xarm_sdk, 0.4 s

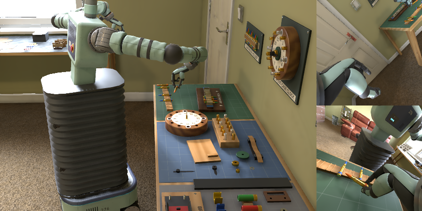R 433 -221 63, -16 -19 -97, -78 63 0, 2, tips 12 29 105, 14 49 105, 6 37 58. L 301 420 203, 0 1 -100, -94 34 0, 26, tips 13 -12 104, 13 -66 105, 5 -36 62. Base. Camera -285 -1783 753, 33 84 -42, 93 -37 -1
right.set_servo_cartesian([432.7, -221.3, 63.2, 179.8, -14.7, -128.9])
right.set_gripper_position(21)
right.move_thumb(12.4, 28.5, 104.5)
right.move_index(13.5, 49.4, 105.0)
right.move_middle(5.7, 36.9, 57.6)
left.set_servo_cartesian([300.7, 420.1, 202.6, 180.0, 0.4, -109.8])
left.set_gripper_position(279)
left.move_thumb(12.6, -12.2, 104.4)
left.move_index(13.0, -66.1, 105.3)
left.move_middle(5.3, -36.4, 62.0)
base.move(0.0, 0.0, 0.0)

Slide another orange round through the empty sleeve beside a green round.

right.set_servo_cartesian([449.5, -243.1, 64.3, 180.1, -15.1, -95.6])
right.set_gripper_position(0)
right.move_thumb(13.3, 32.0, 103.6)
right.move_index(14.0, 45.8, 103.9)
right.move_middle(5.6, 36.8, 58.2)
left.set_servo_cartesian([300.8, 420.3, 202.4, 180.0, 0.4, -109.8])
left.set_gripper_position(282)
left.move_thumb(13.2, -12.0, 104.4)
left.move_index(13.0, -66.2, 105.3)
left.move_middle(5.3, -36.5, 61.7)
base.move(-0.1, 0.1, 0.0)
